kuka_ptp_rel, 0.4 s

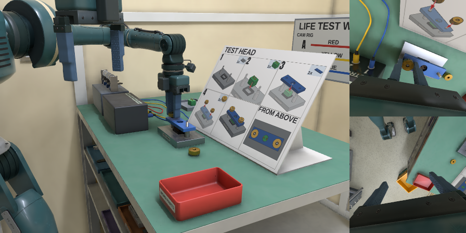R joints 104 6 -78 84 -77 104 -99, 415 42 1109, 0 0 -100, 0 100 0, 110. L joints -14 88 10 112 86 -86 -98, 353 447 919, 0 0 -100, 87 -49 0, 28. Torso joints 385. Base. Camera 776 -362 1178, -44 85 -29, 89 46 -1

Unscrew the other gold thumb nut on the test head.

R: PTP_REL {A1 0.10, A2 -0.04, A3 0.07, A4 -0.13, A5 0.08, A6 0.11, A7 -0.05}
L: PTP_REL {A1 -3.15, A2 0.26, A3 3.19, A4 0.05, A5 0.28, A6 0.12, A7 51.09}
L: GRIP(0.0)
SET_torso({t1 -1.2})
